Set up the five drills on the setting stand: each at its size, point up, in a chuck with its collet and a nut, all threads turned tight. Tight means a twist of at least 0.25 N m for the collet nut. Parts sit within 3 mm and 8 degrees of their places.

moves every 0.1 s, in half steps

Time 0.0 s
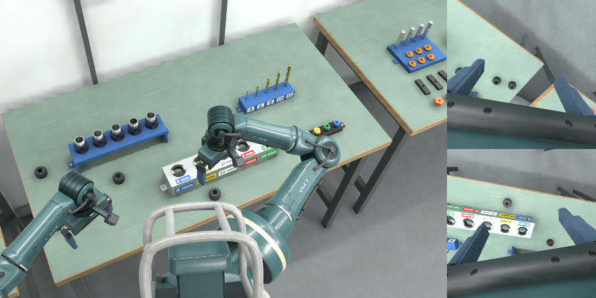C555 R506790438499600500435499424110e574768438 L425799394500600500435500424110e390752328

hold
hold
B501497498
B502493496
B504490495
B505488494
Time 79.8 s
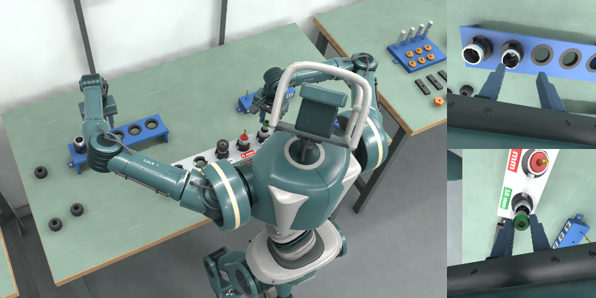C555 R551831512500600500417500556025e623783533 L411836503501600500592499538050e433766433

L458520497502480502500
R500500500 L484510500500490502500
hold
L500498500500500500500
hold
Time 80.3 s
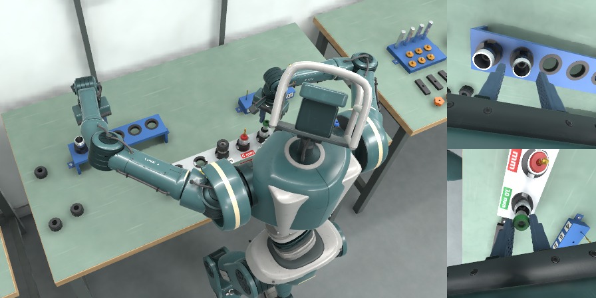C555 R551831512500600500417500556025e623783533 L407838503500600500589500545050e434767435

hold
R498504502 L500514500
R497510503498500500500 L502528498
R497516503 L502536498
R500520502 L500534498
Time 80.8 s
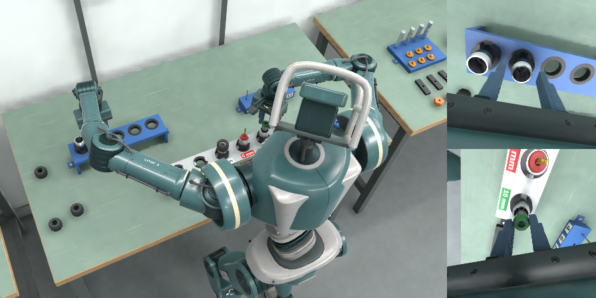C555 R550834513501600499417501556025e623784533 L407843503500600500589500545050e434769435

R500528500 L500526500
R500536500e500510498 L500520500502500500472
R500530498 L500512502
R500514500 L500506500
R500504500
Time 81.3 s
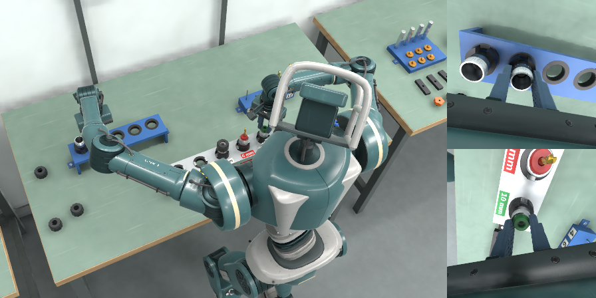C555 R550840513500600499417501556025e623787532 L407847503500600501589500545031e434771436

hold
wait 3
R500504500500500500510
R500504500500500500508
L500502500
hold
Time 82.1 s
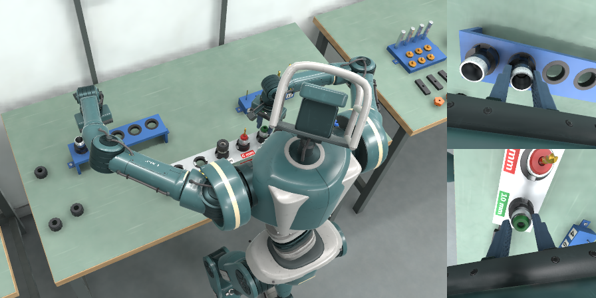C555 R550841513501600499417501556033e623787532 L407847503500600501589500545031e434771436

R500488500500498500506 L500494500
R500468500500494500500 L500478500
R505454513500492500492 L500456500500490500500
R516452538500492500500 L500438500500476500500
R525460565500494500500 L500426500500466500500
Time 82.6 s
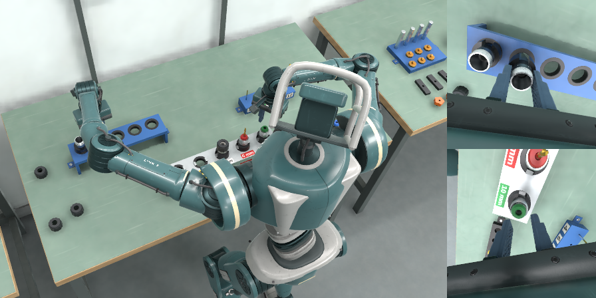C555 R551832516500600499414501551029e625783532 L407840503500600501586500552031e433768434

R531474583500494500500 L500418502500462500500
R533486589500492500500 L515420497500462500500
R535492592502492498500 L542434485500462500500
R537494592502492498500 L570452472500462500500e492462451
R537494592502492500500 L588472464500462500500e493468447
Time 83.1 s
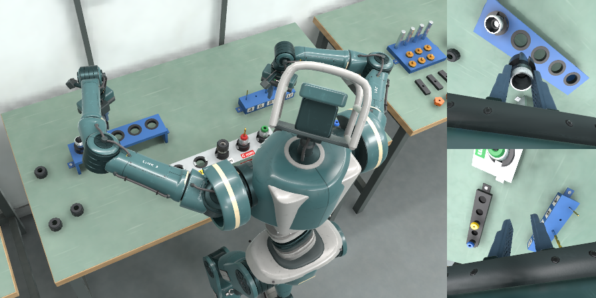C555 R560828540501600499411501545029e634780530 L415822500500600501562500578031e433758427

R535494594500492500500 L598484462500462500500
R535494594500494500500 L603494459498462500500
R535494594502494500500 L603496459498462498500
R535496592502492498500 L603498459500460498500
R535498592502492498500 L603496461500460500500
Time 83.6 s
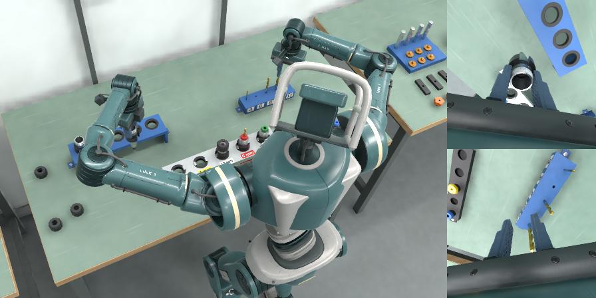C555 R570826565500600499408500539029e636779530 L442820489499600501531499595031e431755416

R535502592502492498500 L603496461498462500500
R533508583500492500500 L603498459498462498500e505482497
R524516567500492500500 L603504459500462498500
R515516542502494498500 L597516462500462500500
R506510518 L583532469500462500500
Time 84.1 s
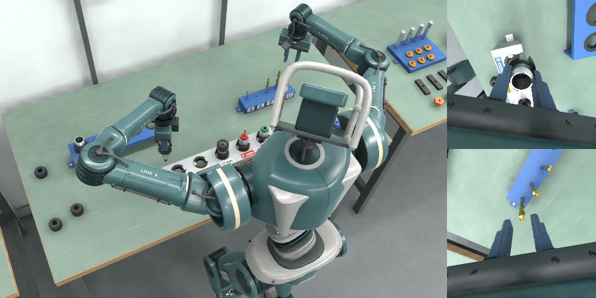C555 R577829584500600499406501533029e630779531 L469822479499600501495499600031e432751416

L558556478498462498500
L529578490498462498500
L507586495500462498500e492548525
L500576498500462498500e494548519
L500552498500470500500e493540511
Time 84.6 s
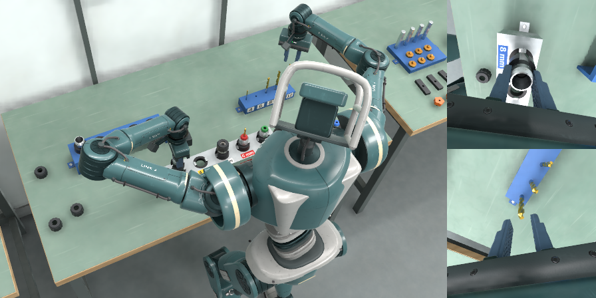C555 R577829584501600500405501533029e630779531 L476841476500600500461500592031e431759423

L502522500500486500500e497520505
R500500500
hold
hold
R500518500500500502500e502516498 L502506498e500512498
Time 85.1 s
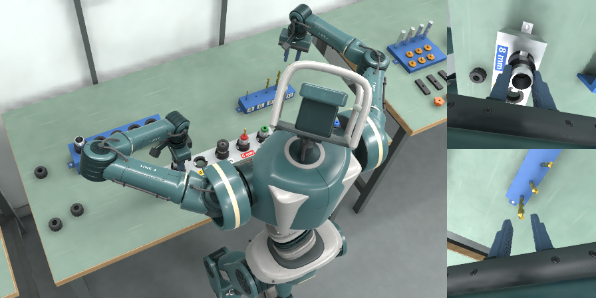C555 R577829584500600500405500533029e630779531 L476844476500600500455500589031e431761424

R500536498499500504500 L503512497e500514500
R500542498 L500510502
R500532500500500500471 L499502506
R500522500 L500506502
R500510500 L500506498
